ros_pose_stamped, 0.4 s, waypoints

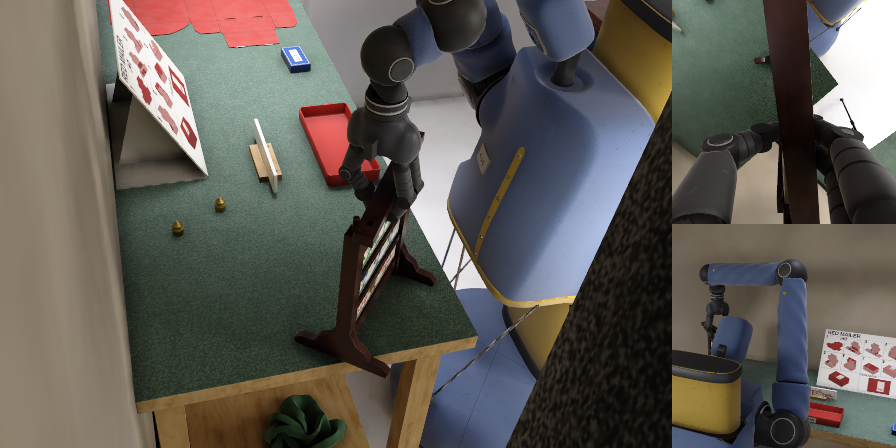R 511 280 270, -5 -3 -100, -72 69 2, 2, tips 0 -12 174, 15 11 177, -15 14 177. Base. Camera 830 1099 1010, -22 -71 -67, -97 24 6
pose: {position: {x: 0.5112, y: 0.2801, z: 0.2704}, orientation: {x: 0.392, y: -0.919, z: 0.004, w: 0.031}}
gripper: {position: 0.0020}
thumb: {thumb_x: 0.0000, thumb_y: -0.0118, thumb_z: 0.1740}
index: {index_x: 0.0152, index_y: 0.0113, index_z: 0.1766}
middle: {middle_x: -0.0152, middle_y: 0.0142, middle_z: 0.1765}
base: {forward: 0.0000, left: 0.0000, turn_left: 0.000}

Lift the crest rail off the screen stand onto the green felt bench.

pose: {position: {x: 0.5108, y: 0.2807, z: 0.2642}, orientation: {x: 0.392, y: -0.919, z: 0.004, w: 0.035}}
gripper: {position: 0.0000}
thumb: {thumb_x: 0.0000, thumb_y: 0.0092, thumb_z: 0.1630}
index: {index_x: 0.0152, index_y: -0.0080, index_z: 0.1672}
middle: {middle_x: -0.0152, middle_y: 0.0022, middle_z: 0.1724}
base: {forward: 0.0000, left: 0.0001, turn_left: 0.000}
